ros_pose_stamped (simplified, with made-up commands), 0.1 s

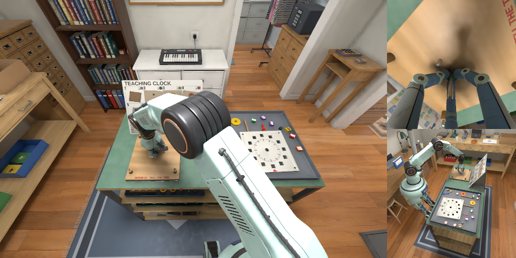R 454 402 40, 4 -1 -100, -42 91 -3, 13, tips 0 -14 146, 13 6 146, -15 7 147. Base. Head 0 50. Camera 47 210 702, 64 0 -77, 0 -100 0
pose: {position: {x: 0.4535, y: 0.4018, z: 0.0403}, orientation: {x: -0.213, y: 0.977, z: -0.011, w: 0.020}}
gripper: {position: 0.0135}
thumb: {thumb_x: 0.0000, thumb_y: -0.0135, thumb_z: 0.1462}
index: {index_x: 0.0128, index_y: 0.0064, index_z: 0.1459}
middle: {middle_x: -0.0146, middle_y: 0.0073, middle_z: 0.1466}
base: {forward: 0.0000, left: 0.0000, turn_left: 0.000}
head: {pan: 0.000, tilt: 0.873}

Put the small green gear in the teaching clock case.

pose: {position: {x: 0.4536, y: 0.4019, z: 0.0366}, orientation: {x: -0.213, y: 0.977, z: -0.011, w: 0.021}}
gripper: {position: 0.0003}
thumb: {thumb_x: 0.0010, thumb_y: -0.0076, thumb_z: 0.1434}
index: {index_x: 0.0063, index_y: 0.0023, index_z: 0.1422}
middle: {middle_x: -0.0084, middle_y: 0.0033, middle_z: 0.1435}
head: {pan: 0.002, tilt: 0.873}
